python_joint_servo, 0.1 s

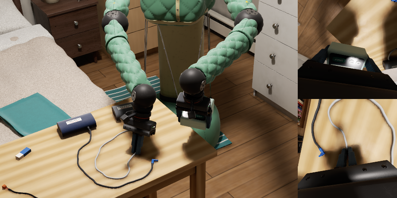R joints 81 -7 -87 26 -116 69 -127, 1120 81 815, 37 -10 -93, -27 -96 0, 8. L joints 83 24 -79 46 85 -103 15, 1021 280 900, -23 -1 -97, -12 -99 4, 96. Torso joints 612. Camera 2390 514 1931, -80 -23 -55, -25 97 -5
right.servo_j([1.413, -0.121, -1.518, 0.454, -2.021, 1.205, -2.209])
right.gripper.move(0.008)
left.servo_j([1.454, 0.414, -1.379, 0.799, 1.485, -1.803, 0.261])
left.gripper.move(0.096)
torso.move(0.612)

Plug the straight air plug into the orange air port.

right.servo_j([1.422, -0.122, -1.516, 0.451, -2.017, 1.214, -2.214])
right.gripper.move(0.000)
left.servo_j([1.456, 0.411, -1.379, 0.794, 1.486, -1.808, 0.259])
left.gripper.move(0.086)
